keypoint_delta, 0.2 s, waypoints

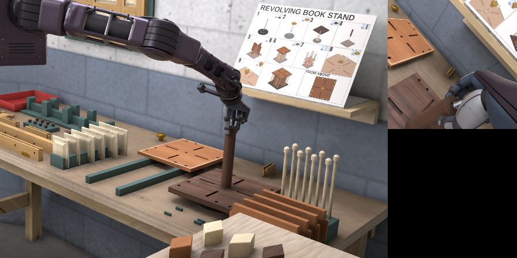R 141 467 1665, -1 100 -1, 49 2 87, 25, tips 13 19 105, 21 56 105, 5 57 105, -9 36 47, -18 35 43. Base. Camera 696, 2 27 96, 100 -6 0

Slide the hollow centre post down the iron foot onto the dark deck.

R499504500508500513494499487t501506499i499497499m500497499r500500500l500500500
